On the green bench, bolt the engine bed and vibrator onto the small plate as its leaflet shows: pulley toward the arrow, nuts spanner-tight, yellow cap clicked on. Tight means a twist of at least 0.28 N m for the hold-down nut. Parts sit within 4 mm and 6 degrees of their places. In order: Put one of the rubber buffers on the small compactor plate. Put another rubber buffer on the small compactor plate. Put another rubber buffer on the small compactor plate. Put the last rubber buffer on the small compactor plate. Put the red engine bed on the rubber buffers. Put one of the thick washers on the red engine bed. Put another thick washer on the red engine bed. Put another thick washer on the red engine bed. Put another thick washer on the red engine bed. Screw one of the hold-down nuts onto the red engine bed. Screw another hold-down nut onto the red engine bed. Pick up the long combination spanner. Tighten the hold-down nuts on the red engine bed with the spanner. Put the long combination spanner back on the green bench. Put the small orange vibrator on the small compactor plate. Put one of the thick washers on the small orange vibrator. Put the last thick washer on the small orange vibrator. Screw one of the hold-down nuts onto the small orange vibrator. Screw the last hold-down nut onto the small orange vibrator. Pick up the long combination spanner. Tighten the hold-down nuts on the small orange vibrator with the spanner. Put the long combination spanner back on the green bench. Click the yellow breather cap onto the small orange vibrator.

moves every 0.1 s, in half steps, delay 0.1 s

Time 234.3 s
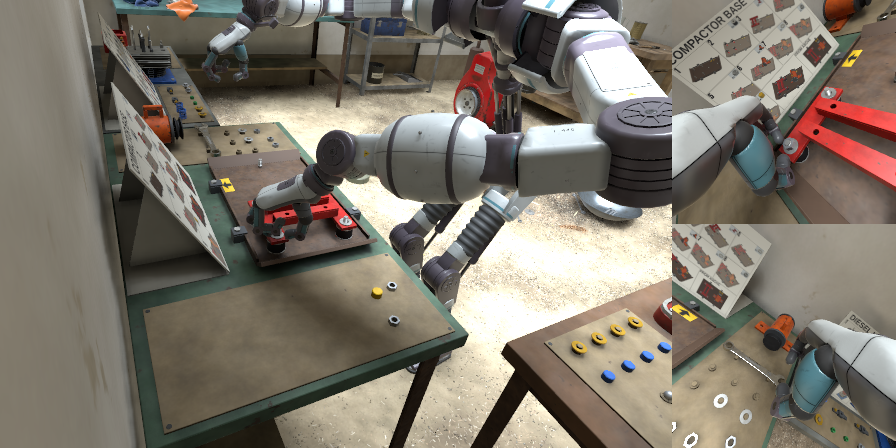C535 R427607582500600500415500447023t524528633i525588635m509554593e518556689 L485638433500600500600500497011t524464633i526419636m508446593e606548379

L480504551501500498500
L466504515i501505498
L465500473e479490504
L492498449i500499500e509484496
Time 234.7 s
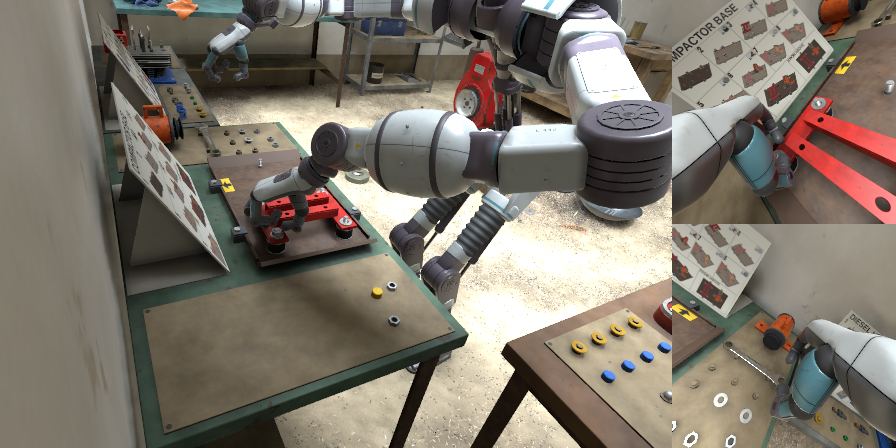C535 R427607583500600500415500447023t524528633i525588635m509554593e518556689 L481638439500600500600500497011t525465633i526420635m508446593e601550381

L521500447i500499501e535488490
L534502480t495494498e537498491
L534502526t499498500e520504497
L508500551e485510506
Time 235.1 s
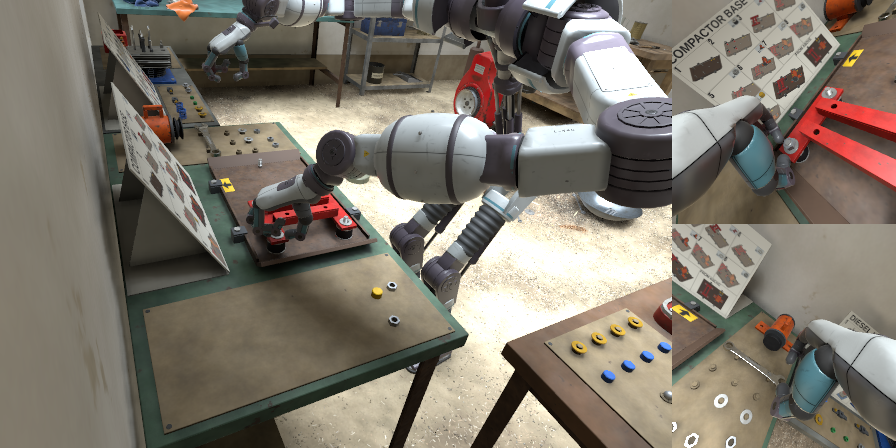C535 R427607582500600500415500447023t524528633i525588635m509554593e518556689 L486638433500600500600500498011t524464633i526418636m508446593e606548379

L479502553i501504498e460510510
L465504517i501506498
L463500472i500502499
L492500449
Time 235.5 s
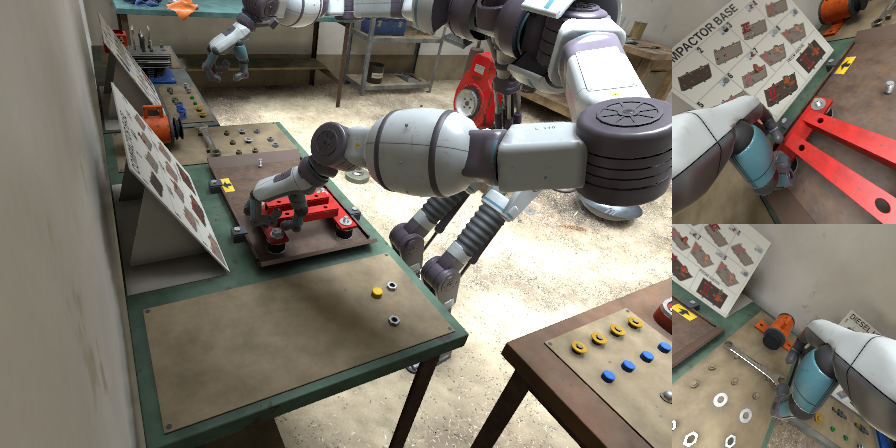C535 R427607583500600500415500447023t524528633i525588635m509554593e518556689 L481638439500600500600500497011t525465634i526420635m508446593e601549381

L522502446i500499500
L534504476t493495498
L535504524e518500496
L508502551e487500502
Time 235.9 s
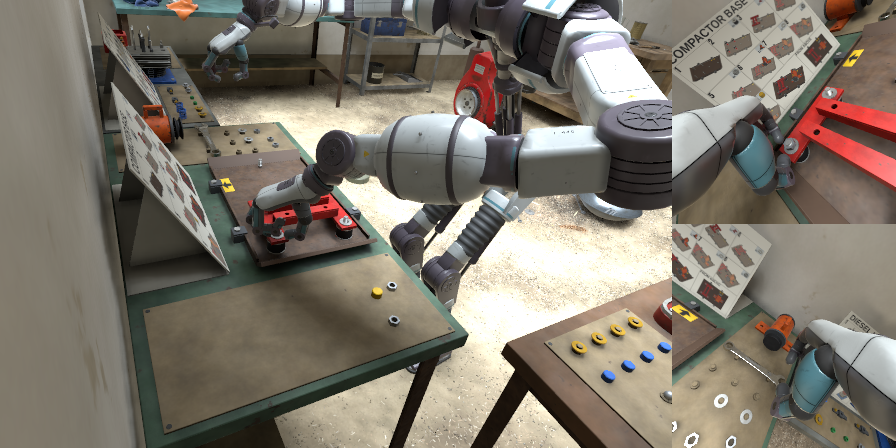C535 R427607582500600500415500447023t524528633i525588635m509554593e518556689 L486638433500600500600500498011t524464633i526419635m508446593e606548379

L480500555i501504499
L466502520t501500500i501506499
L465500473i500502500
L492500449
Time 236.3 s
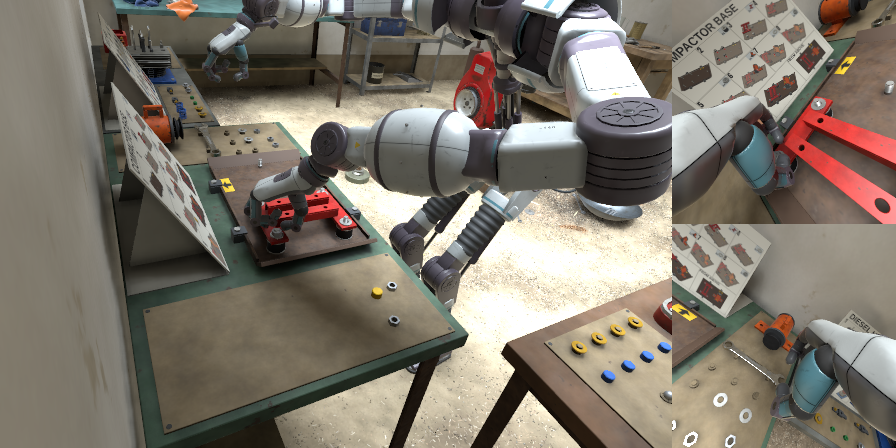C535 R427607583500600500415500447023t524528633i525588635m509554593e518556689 L481638439500600500600500497011t525465634i526420635m508446593e601549381

L519500446t497497499
L517500478t494495498
L508502523t498498499
L499502530e486502504
